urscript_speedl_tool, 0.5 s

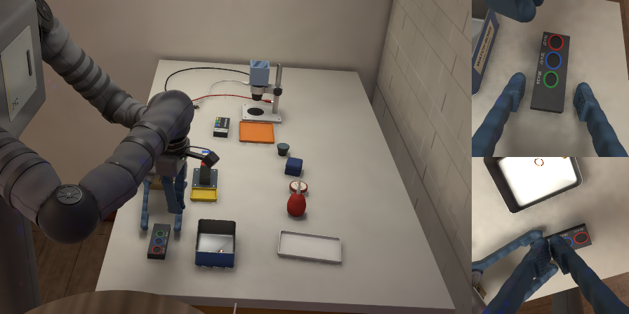R -80 829 1123, 6 100 5, -25 6 -97, 1. L -119 919 1167, -2 70 -71, -100 0 2, 62. Camera 944, 3 52 85, 100 -7 0

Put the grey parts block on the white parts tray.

speedl(in_tool([0.000, 0.000, 0.000, 0.00, 0.00, 0.00]), a=5) # right
rq_move(255) # right
speedl(in_tool([0.000, -0.001, 0.001, 0.00, -0.02, 0.00]), a=5) # left
rq_move(194) # left
